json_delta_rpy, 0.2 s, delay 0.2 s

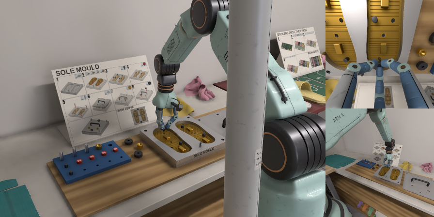R 551 -99 69, 1 0 -100, 51 86 1, 7, tips 0 -12 146, 10 6 146, -9 5 146. Base. Camera -297 527 657, 73 -53 -44, -58 -82 3

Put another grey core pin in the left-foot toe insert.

{"arm": {"position": {"x": 0.9, "y": 0.1, "z": -4.0}, "rotation": {"roll": -0.6, "pitch": 0.2, "yaw": 0.0}, "grip": 0.00}}
